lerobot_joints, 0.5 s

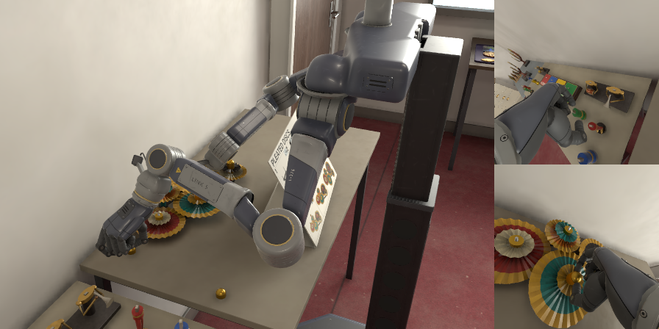R joints -1 57 -93 68 23 -84 106, 504 29 865, -1 1 -100, 90 -43 -1, 10, tips 13 28 107, 22 64 108, 7 43 66, -9 40 59, -21 40 53. L joints 85 59 -84 100 26 -86 66, 442 481 1003, -1 0 -100, -54 -84 0, 19, tips 16 -23 107, 17 -71 108, 6 -43 74, -10 -40 66, -21 -39 59. Torso joints 682. Base. Camera -148 1166 1735, 34 -79 -50, -92 -40 0
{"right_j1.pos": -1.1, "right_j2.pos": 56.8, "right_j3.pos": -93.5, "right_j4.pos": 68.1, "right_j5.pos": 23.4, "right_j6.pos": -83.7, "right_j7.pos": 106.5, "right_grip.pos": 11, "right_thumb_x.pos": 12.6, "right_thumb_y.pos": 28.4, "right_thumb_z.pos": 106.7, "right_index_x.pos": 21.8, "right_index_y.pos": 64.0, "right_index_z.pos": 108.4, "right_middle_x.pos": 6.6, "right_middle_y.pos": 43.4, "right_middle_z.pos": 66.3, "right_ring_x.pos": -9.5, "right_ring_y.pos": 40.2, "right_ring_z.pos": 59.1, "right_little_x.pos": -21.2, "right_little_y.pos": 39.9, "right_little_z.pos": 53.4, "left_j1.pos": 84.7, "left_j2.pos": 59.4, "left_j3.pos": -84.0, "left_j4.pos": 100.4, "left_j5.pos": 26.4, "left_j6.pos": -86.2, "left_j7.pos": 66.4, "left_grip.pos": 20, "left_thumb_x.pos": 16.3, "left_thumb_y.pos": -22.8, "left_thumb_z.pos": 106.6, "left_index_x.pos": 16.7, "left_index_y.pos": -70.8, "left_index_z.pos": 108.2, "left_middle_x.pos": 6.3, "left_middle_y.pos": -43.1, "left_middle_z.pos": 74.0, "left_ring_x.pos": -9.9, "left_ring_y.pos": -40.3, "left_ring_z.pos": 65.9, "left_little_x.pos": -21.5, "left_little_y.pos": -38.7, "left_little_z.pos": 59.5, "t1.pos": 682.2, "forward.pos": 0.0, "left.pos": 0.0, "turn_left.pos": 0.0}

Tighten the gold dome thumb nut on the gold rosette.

{"right_j1.pos": -19.1, "right_j2.pos": 57.5, "right_j3.pos": -76.8, "right_j4.pos": 43.8, "right_j5.pos": 29.6, "right_j6.pos": -98.6, "right_j7.pos": 129.5, "right_grip.pos": 0, "right_thumb_x.pos": 21.0, "right_thumb_y.pos": 46.3, "right_thumb_z.pos": 97.7, "right_index_x.pos": 21.4, "right_index_y.pos": 45.0, "right_index_z.pos": 97.3, "right_middle_x.pos": 6.6, "right_middle_y.pos": 44.3, "right_middle_z.pos": 63.2, "right_ring_x.pos": -10.0, "right_ring_y.pos": 41.5, "right_ring_z.pos": 56.9, "right_little_x.pos": -21.2, "right_little_y.pos": 40.9, "right_little_z.pos": 51.8, "left_j1.pos": 84.5, "left_j2.pos": 59.3, "left_j3.pos": -84.1, "left_j4.pos": 100.4, "left_j5.pos": 26.2, "left_j6.pos": -86.2, "left_j7.pos": 66.6, "left_grip.pos": 20, "left_thumb_x.pos": 16.3, "left_thumb_y.pos": -22.8, "left_thumb_z.pos": 106.6, "left_index_x.pos": 16.6, "left_index_y.pos": -71.5, "left_index_z.pos": 108.1, "left_middle_x.pos": 6.3, "left_middle_y.pos": -43.6, "left_middle_z.pos": 73.4, "left_ring_x.pos": -9.9, "left_ring_y.pos": -40.4, "left_ring_z.pos": 65.8, "left_little_x.pos": -20.8, "left_little_y.pos": -38.9, "left_little_z.pos": 58.6, "t1.pos": 683.0, "forward.pos": 0.1, "left.pos": 0.0, "turn_left.pos": 0.0}
